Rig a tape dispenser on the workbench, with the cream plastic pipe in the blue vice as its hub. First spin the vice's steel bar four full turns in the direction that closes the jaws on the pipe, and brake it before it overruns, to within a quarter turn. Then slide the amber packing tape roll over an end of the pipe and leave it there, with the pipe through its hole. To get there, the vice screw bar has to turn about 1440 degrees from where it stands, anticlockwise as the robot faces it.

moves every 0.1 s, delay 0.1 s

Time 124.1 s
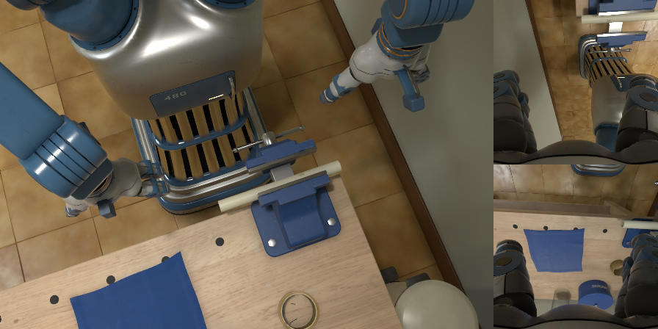C575 R447677288500600500594500533115t500428616i515570617m485570617e401580334 L546660329500600500406500467115t500572616i515429617m485429617e531574398

hold
L500501502499501501500
L501504503497503501500
L502508507492506503500
L502513511488510505500
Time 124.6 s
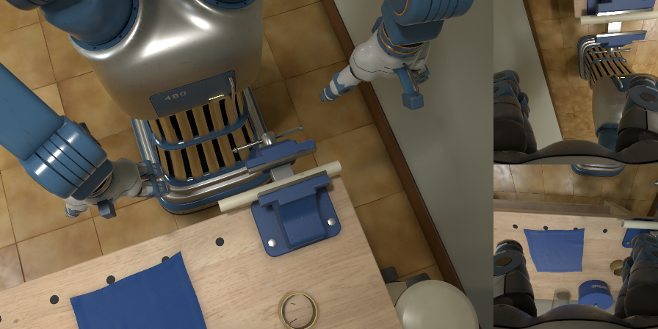C575 R447677288500600500594500533115t500428616i515570617m485570617e401580333 L547661330499600496405498470115t500572616i515429617m485429617e531574399

L502517515485513506500
L503520517483515507500
L503521516482516508500
L502521515482515507500
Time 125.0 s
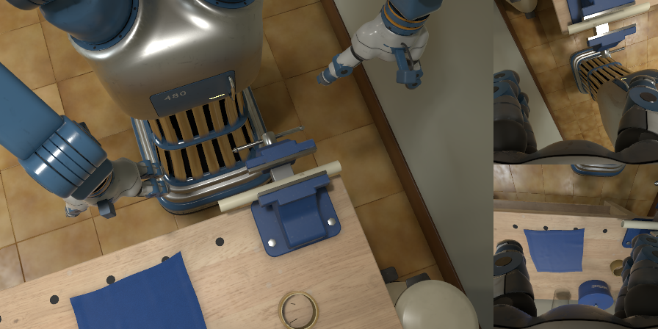C575 R447677288500600500594500533115t500428616i515570617m485570617e401580333 L548669336486596475402483492115t500572616i515429617m485429617e530574408

L501520515483514506500
L500520516483514506500
L498521515482513506500
L497522514482513506500
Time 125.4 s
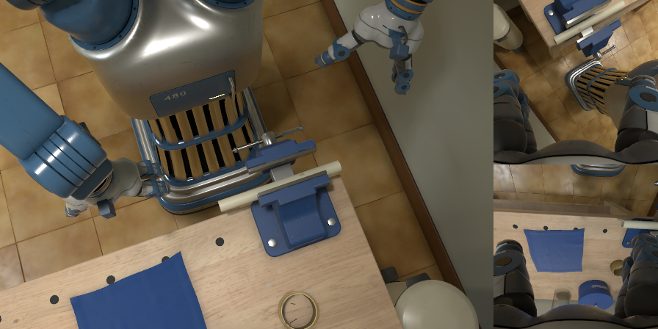C575 R447677288500600500594500533115t500428616i515570617m485570617e401580333 L548678343469584456405475518115t500572616i515429617m485429617e532575409

L497523514481513506500
L494525515480512506500
L492527515479512506500
L489529516477511506500
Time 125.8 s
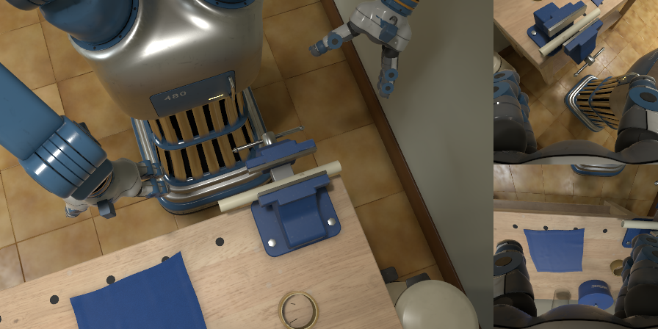C575 R447677288500600500594500533115t500428616i515570617m485570617e401580333 L545689350453566441413475542115t500572616i515429617m485429617e543580397

L485531516477510506500
L480532515476508506500
L475534515476505507500
L469535514477502507500
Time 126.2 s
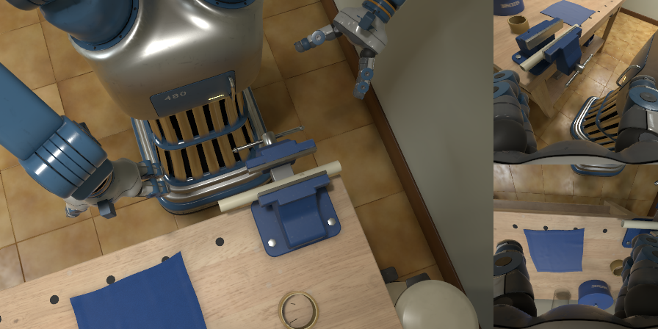C575 R447677288500600500594500533115t500428616i515570617m485570617e401580333 L538703356439537430421486560115t500572616i515429617m485429617e565602387

L465534512478499506500
L463531510481497506500
L465526507485495505500
L474519504490495503500
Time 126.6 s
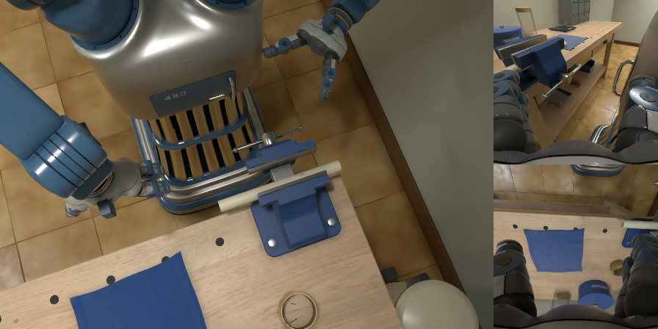C575 R447677288500600500594500533115t500428616i515570617m485570617e401580333 L523718361439508421421498561115t500572616i515429617m485429617e581638390

L483511503495497502500
L492505502498499501500
hold
L500500500
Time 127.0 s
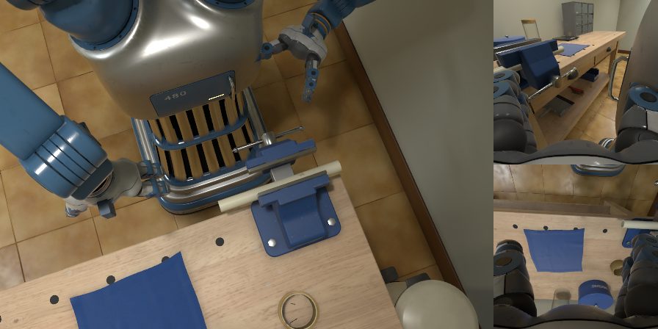C575 R447677288500600500594500533115t500428616i515570617m485570617e401580333 L517722362443500418418500557115t500572616i515429617m485429617e583654394

hold
L498500499
L492500490e498505490
L484501478
L477501469
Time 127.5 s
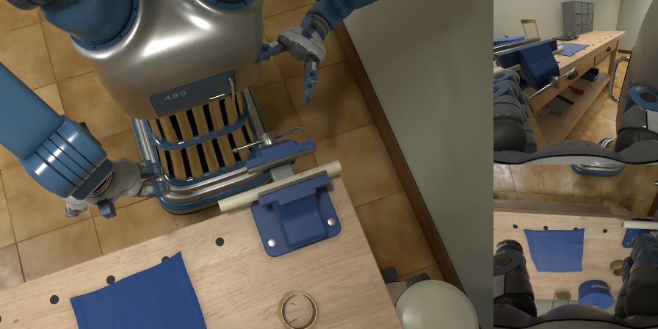C575 R447677288500600500594500533115t500428616i515570617m485570617e401580333 L515722360443500418418500557115t500572616i515429617m485429617e583655393

L475501466
L483504470
L496509478
L509518490
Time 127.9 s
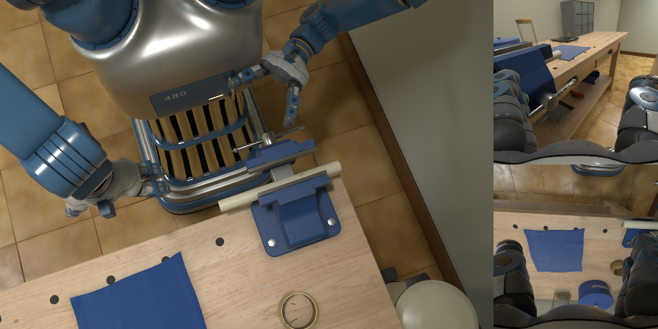C575 R447677288500600500594500533115t500428616i515570617m485570617e401580333 L506723346442500418418500558115t500572616i515429617m485429617e581660385

L516528500
L510544500m497497499
L497554498e488549497
R500500500 L476552491m491496499e482553491
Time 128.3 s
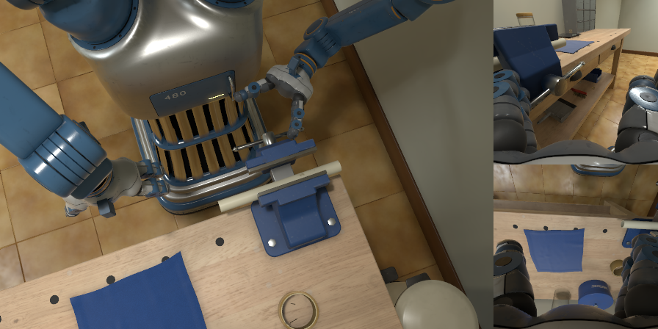C575 R447677288500600500594500533115t500428616i515570617m485570617e401580333 L510735344442499418418501558115t500572616i515429617m493432618e579668384

L454537484m490498499
L441508478i498504502
L442478478i498503502m492505503
L460452487i499509505m496504502
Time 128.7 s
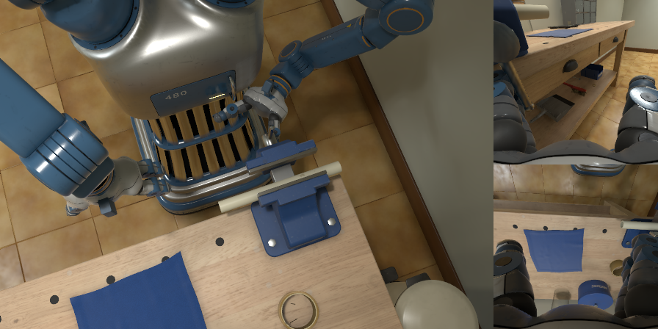C575 R447677288500600500594500533115t500428616i515570617m485570617e401580334 L495750338444500417417501556115t500572616i515421613m486425615e572688381

L482435494i502517510m500503501e513461488
L513435502i511519511m502502501
L499500501500500499500i517514508m502500500
Li518516509m502499500
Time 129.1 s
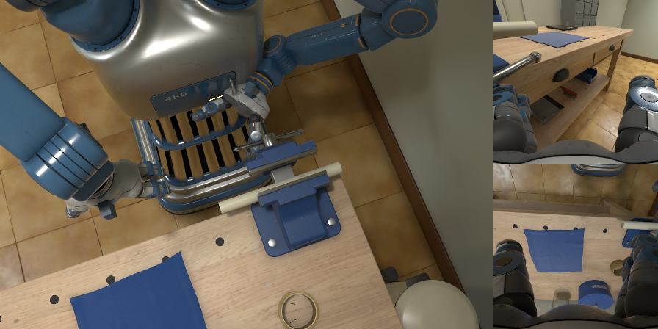C575 R447677288500600501594500533115t500428616i515570617m485570617e401580334 L487740335445503416417489554115t500572616i500423612m481431618e573685379

Li517513506m503499500
Li505500500
L501500500498501497500i504496498
L500499501i503493497
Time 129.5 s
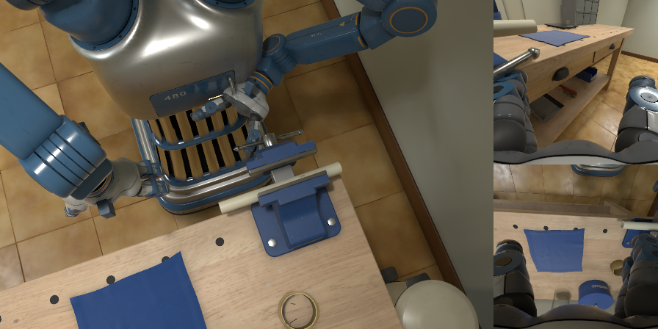C575 R447677288500600500594500533115t500428616i515570617m485570617e401580334 L487740335445504416416490554115t500572616i515437620m484429618e573685379

Li503492497
Li503492497
Li503492497
Li503493497
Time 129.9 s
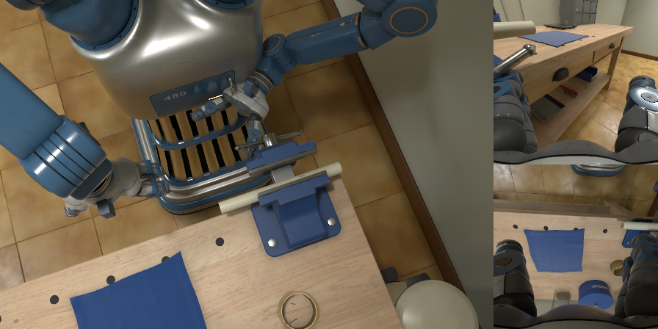C575 R447677288500600500594500533115t500428616i515570617m485570617e401580334 L487740335445504417417491555115t500572616i515433619m485430618e573685379

Li503494497
hold
hold
hold
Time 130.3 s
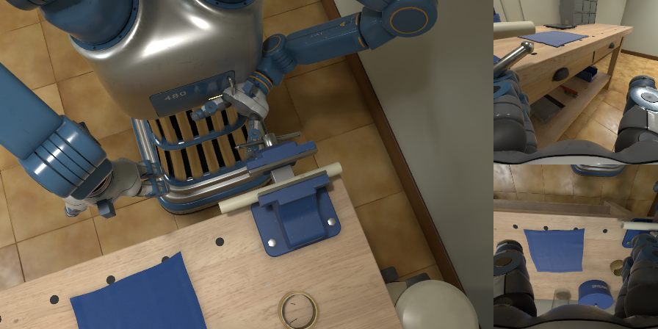C575 R446677288500600500594500533115t500428616i515570617m485570617e401580334 L487740336445504417417492555115t500572616i515429617m485430618e573685379

hold
L501500500
Li502497498
R500501500e501497497 Le499499500
Re502494495 L501500500e497497500
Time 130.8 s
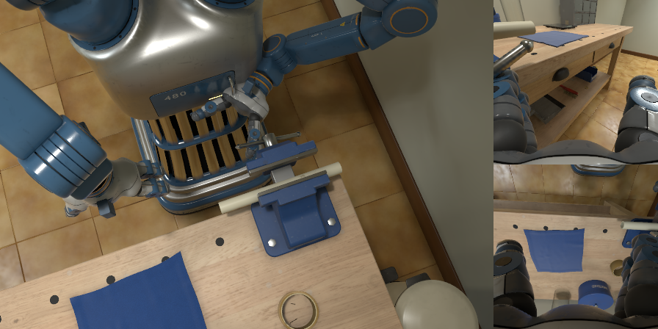C575 R447677288500600500594500533115t500428616i515570617m485570617e401580334 L487740335445504417417492555115t500572616i516429617m485430618e573685379

Re502491493 Li502497498e496496501
Re502490492 Le495496501
Re503489490 Li502498499e494495501
Re503488489 Le493494501
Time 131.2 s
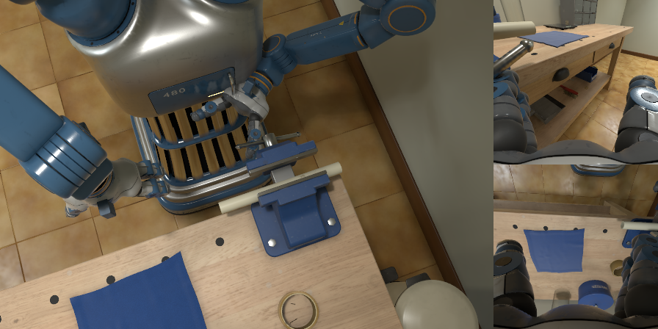C575 R446677288500600500594500533115t500428616i515570617m485570617e402576331 L487740335445504417417492555115t500572616i515429617m485430618e571683379

Re504487489 Le493494501
Re505487489 Le492494501
Re505487488 Le492493501
Re505487487 Le491493501
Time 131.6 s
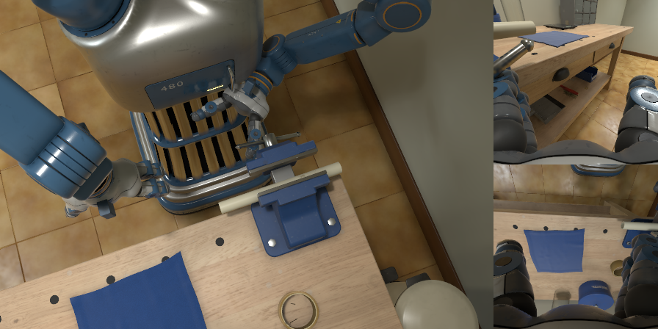C575 R446677288500600500594500533115t500428616i515570617m485570617e404571326 L487740335445503417417492555115t500572616i516429617m485430618e568680379

Re505487487 Le491493501
Re506488488 Li502499499e491493500
Re506490490 Le492493500
R500499501e505491491 Le493494501
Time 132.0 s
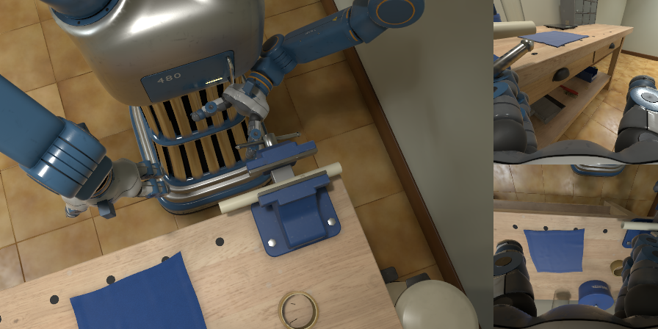C575 R446677288500600500594500533115t500428616i515570617m485570617e406565320 L487740335445503417417492555115t500572616i516429617m485430618e564677380

Re504492492 Li501499500e494494501
Re504494494 Le495495501
L500499500
Re501497498 Le498498501
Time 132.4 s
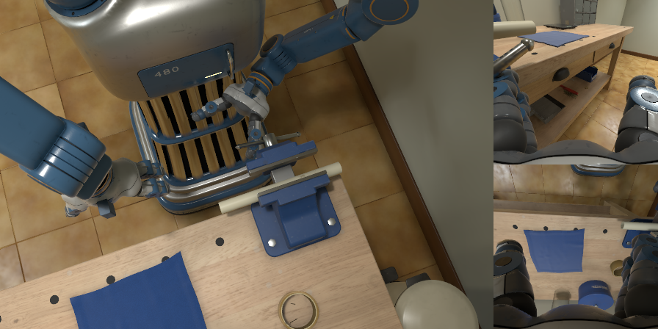C575 R446677288500600500594500533115t500428616i515570617m485570617e408562317 L487740335445504417417492555115t500572616i516429617m485430618e561675380

hold
hold
R500499500 Li501500500
hold
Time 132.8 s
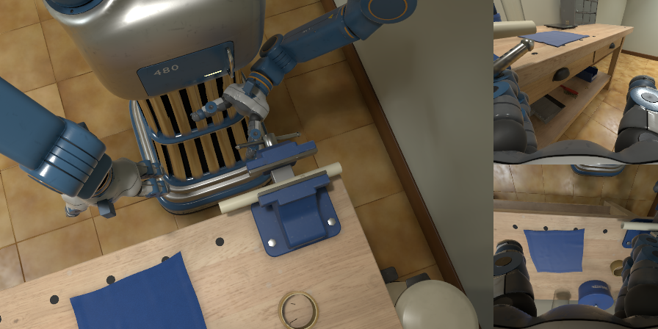C575 R446677288500600500594500533115t500428616i515570617m485570617e409561316 L487740335445504416417492554115t500572616i516428617m485430618e561675380

Li500501500
L498500500499499499500
L492502498497497497500
L487501496495494496500
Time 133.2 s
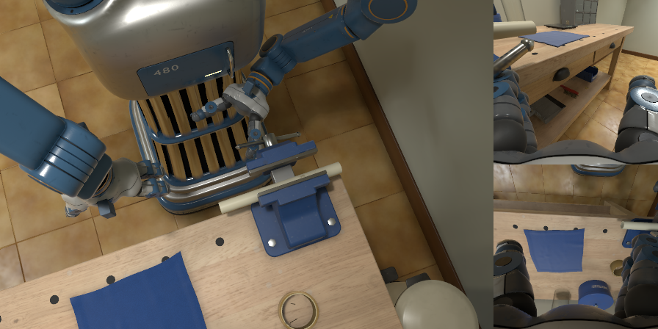C575 R447677288500600500594500533115t500428616i515570617m485570617e409561316 L487740335446503416416492554115t500572616i515429617m485430618e561675380

L488490496495494497500
L495476497496496498500
L509461501
L526455507
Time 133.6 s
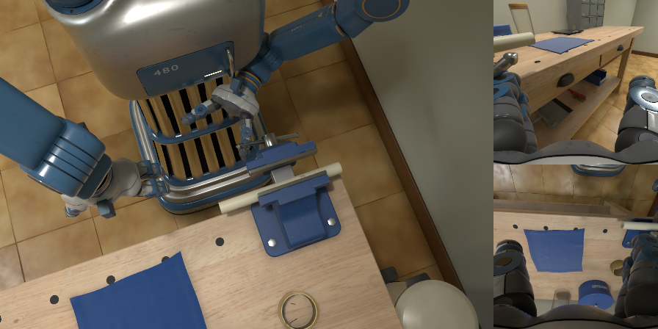C575 R446677288500600500594500533115t500428616i515570617m485570617e409561316 L483736334452500412412499548115t500572616i511431618m485430618e559678383

L546468513e532456505
L557489517i506494498
L556517516i505492497
L546543512i502496498m500488495
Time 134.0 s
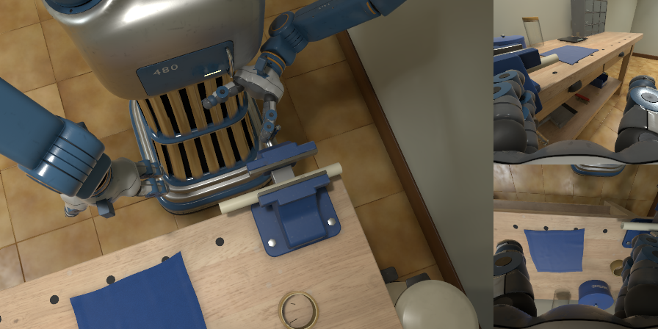C575 R446677288500600500594500533115t500428616i515570617m485570617e409561316 L498724339451500413413499549113t500572616i515432618m485440622e571662386

L521559502500499499500i500499500m497479492
L495562493i499501500m487472490
L468550483m480468490e463543492
L448526474i498502501m479471488e468531485
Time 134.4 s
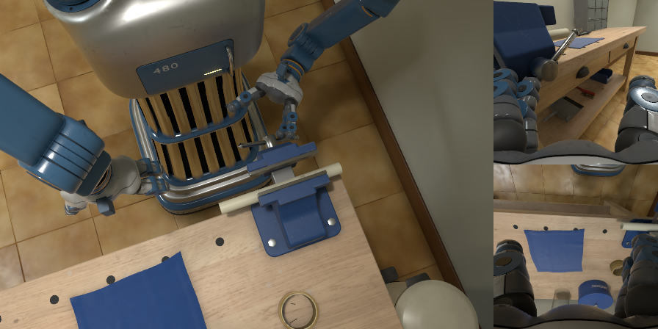C575 R446677289500600500594500533115t500428616i515570617m485570617e409561316 L506743343452498412412503548113t500572616i517428617m502445620e564674390

L444491477m487482490e486510485
L452464485m496497499e504493488
L471443491i502516510m501508505e521475491
L495434498i508522514m503513508e534460495
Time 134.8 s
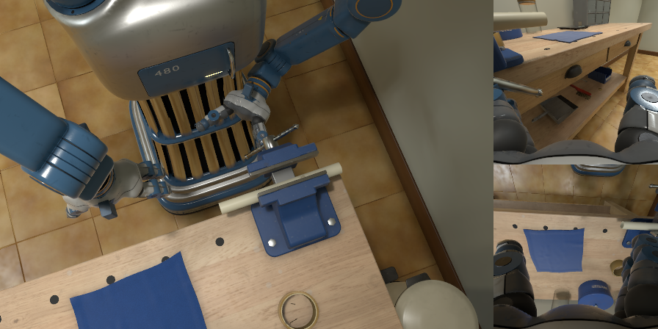C575 R447677288500600500594500533115t500428616i515570617m485570617e409561316 L488745334455500411411498545115t500572616i506414606m481416609e556681386

L526442505i514520512m502511506e539450500
L552468513i514509504m503506503e535450505
L559500517i510502500e520470509
L556529515i506496498m503491496e505495509
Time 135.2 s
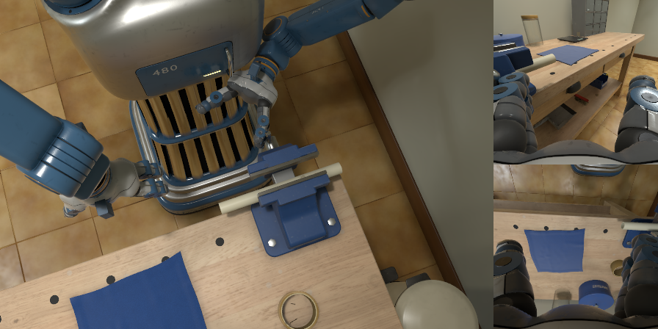C575 R446677288500600500594500533115t500428616i515570617m485570617e409561316 L495723337452500412412498548111t500572616i513438621m481438621e570664387

L536552507i501492497m501480493e488523506
L511562497i498491497m496471491e473542502
L483557489m484465490e464546498
L460547480i498497499m481463488e463541491
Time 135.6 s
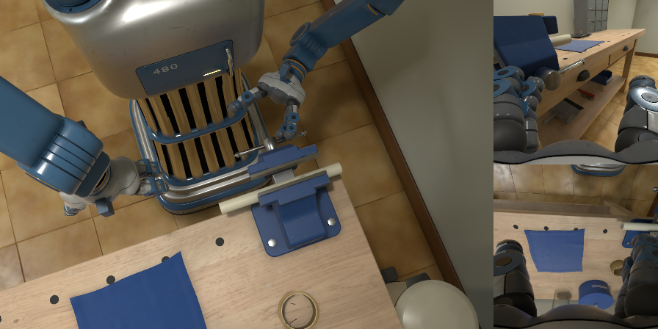C575 R446677289500600500594500533115t500428616i515570617m485570617e409561316 L508739341451496413413504549107t500572616i518433619m503451620e566671389

L445511473i498500500m483472487e476522486
L446480480i499501500m491491495e494503488
L460452489i500511506m498507504e513484491
R500500501 L481437494i503518511m501512507e528468494
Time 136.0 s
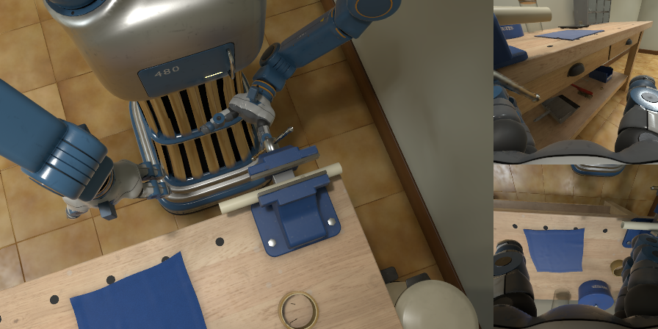C575 R447677288500600500594500533115t500428616i515570617m485570617e409561316 L490747333455500411411500545115t500572616i511415608m484416609e556682386

R504502497499499499500 L510436502i511522514m502512507e537454499
R511505493497497497500 L539450508i516514508m502506503e539447504
R524509487494495496500 L557483516i513505503m501503502e529458508
R534513481491493495500 L560513517i508500500m502498499e514480509
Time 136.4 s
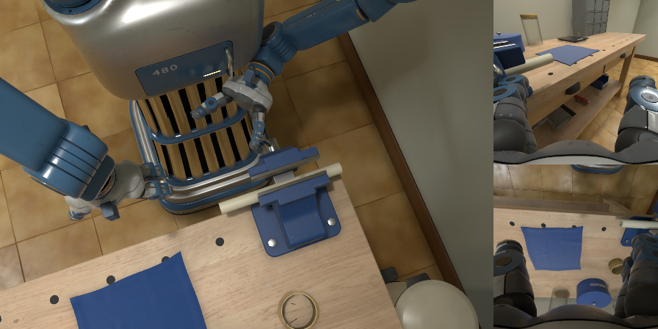C575 R449678287502600498594499535115t500428616i515570617m485570617e410562315 L492724334453500412412498547115t500572616i511437620m483431618e569666387

R540516477489492493500 L548540512i502494497m502487495e497508507
R543517475489491492500 L528557504i499492497m498478492e481532504
R545518473489490492500 L499561494m491469490e468545499
R545518472488491492500 L474556486i498495498m482465489
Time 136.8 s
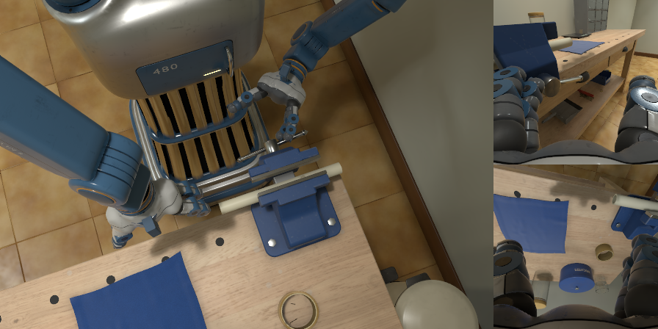C575 R465685278513598485589496546115t500428616i515570617m485570617e422568310 L508736339451497413413502549106t500572616i518434619m503453621e568668389

R544519473488491492500 L453534477m481467487
R542518474489491492500e583517521 L445499475i498500500m486478488
R541514475489491492500e574526521 L453468486i499505502m495499500
R541514474487491492500e561534516 L465446491i500514508m499509506
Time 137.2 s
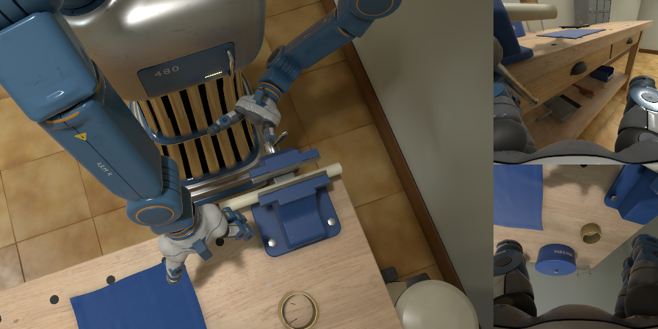C575 R484694267527592472581494559115t500428616i515570617m485570617e450575312 L493749332454499411411501546115t500572616i515418610m485419611e556682387

R539519474488491492500e548540510 L491436497i506520512m501513508
R537524475489492492500e537545504 L520437504i516519511
R535529478489492493500 L543460510i517510505
R534532481490493494500 L551485515i512502501m501503501
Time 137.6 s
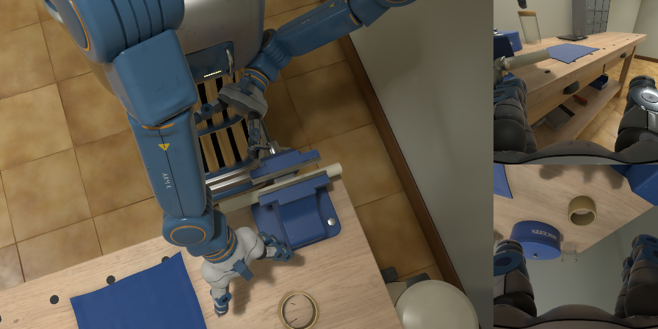C575 R501702256542583463571496570115t500428616i515570617m485570617e470591316 L489726331453500412412497547115t500572616i508436619m483427616e567670388

R528533483492494494500 L545504513i505497499m503496498
R522532485493495495500 L536515510i499493497m503487495
R515525490495497497500 L525517506i497492497m501482493
R510516494497499498500 L517513502m498480492
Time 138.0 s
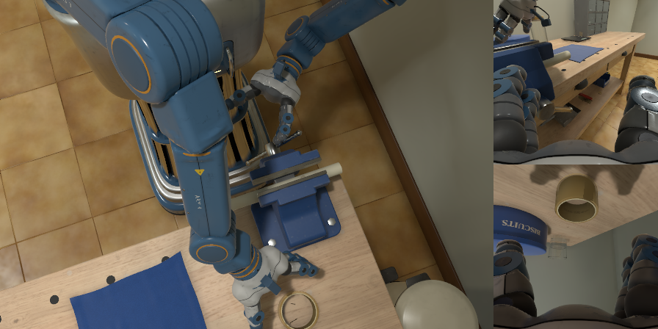C575 R514717249552574458564499577115t500428616i515570617m485570617e476613315 L505726337451500413413499549110t500572616i518436620m487443622e573661391

R505508497 L510507500m498479491
L505503500m497482491
R499499499 Lm497489494
Lm497494497
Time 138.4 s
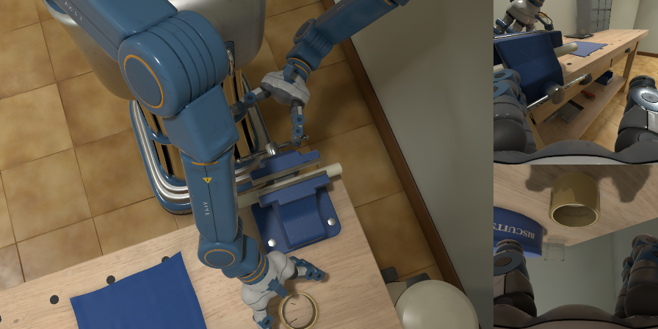C575 R517721247554572457563500578115t500428616i515570617m485570617e477619315 L510729337452500412412500548115t500572616i516430617m487425615e572662391

Lm496498499
Lm496501501
R501503499t500504500i500494500m500494500 L499499503m496504502
R503508498t500511500i500489500m500489500 L497498509m497505503e500500501
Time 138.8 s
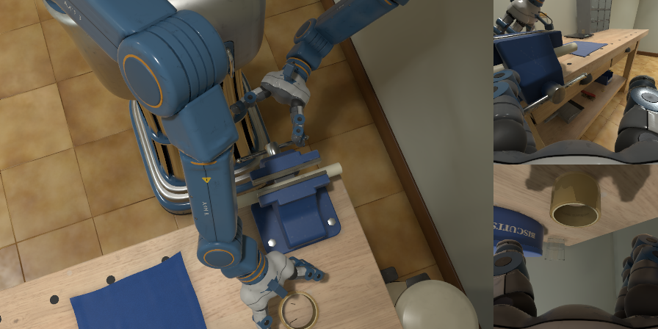C575 R517721247554572457563500578115t500428616i515570617m485570617e477619315 L510729338452500412412500548115t500572616i516430617m485421613e572661391

R505516497t500512500i500489500m500489500 L497496518m498506503
R508526494t500511499i500491499m500491499 L497493527m500506503
R510530493t500505501i500496501m500496501 L504490532m502505502
R509528494t500500499i500500499m500500499 L513489532
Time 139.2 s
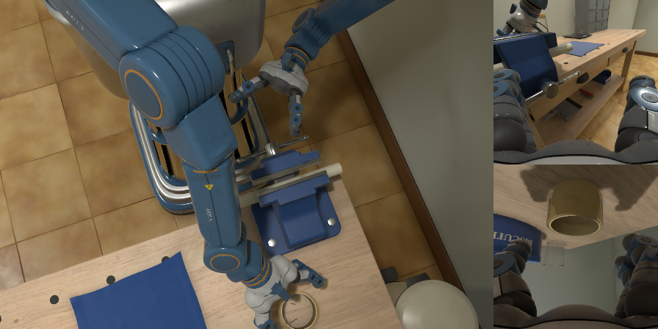C575 R519728245554572457563500578097t500440616i515559618m485559618e475627313 L508727345452500412412500548115t500572616i516430617m483426616e573661395

R507522495t500502500i500498500m500498500 L516490525m502502501
R506516496t500513500i500490500m500490500 L513492516
R503510497t500501500i500499500m500499500 L508496509
Rt500506500i500495500m500495500
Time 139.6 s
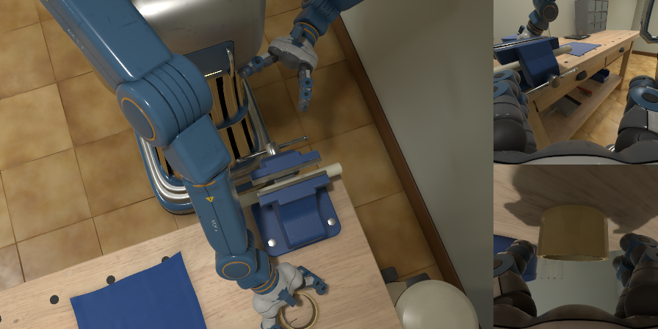C575 R523738243554572457563500578090t500443616i515556618m485556618e471641312 L514723356452500412412500548115t500572616i516430617m485429617e576655401

Rt500495499i500503499m500503499
hold
hold
Rt500504500i500495500m500495500
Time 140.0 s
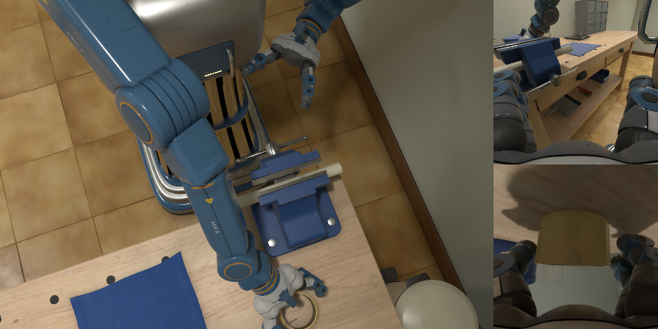C575 R523740243554572457563500578087t500445616i515554617m485554617e470642312 L515723357452500412412500548115t500572616i516430617m485430617e577654401

hold
hold
Rt500505500i500495500m500495500
Rt500505500i500495500m500495500
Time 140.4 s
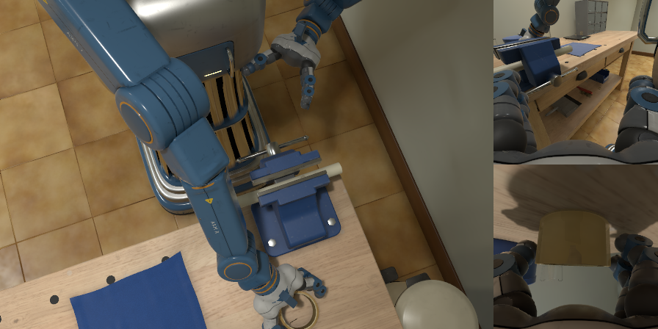C575 R523740243554572457563500578081t500448616i515551617m485551617e470642312 L515723357452500412412500548115t500572616i516430617m485430617e577655401

Ri500495500m500495500
Rt500505500i500495500m500495500
Rt500501500i500499500m500499500
Rt500504500i500497500m500497500
Rt500508500i500494500m500494500
Rt500511499i500492500m500492500
hold
R500496500i500491499m500492499
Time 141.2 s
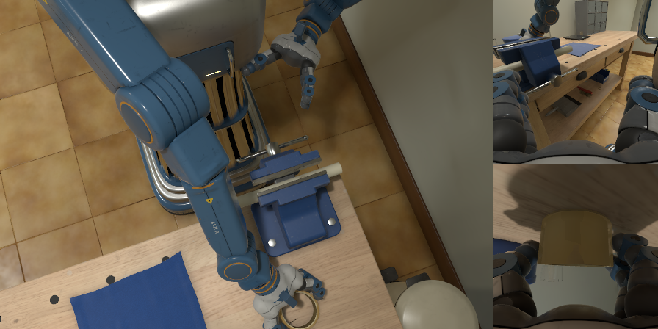C575 R523740243554572457563500578072t500452616i515547617m485546617e470642312 L515723357452500412412500548115t500572616i516430617m485430617e577655401

R500491500501501499500t500510499
R499481500505504498500m500491499
R496470502509508497500
R489469506513511495500
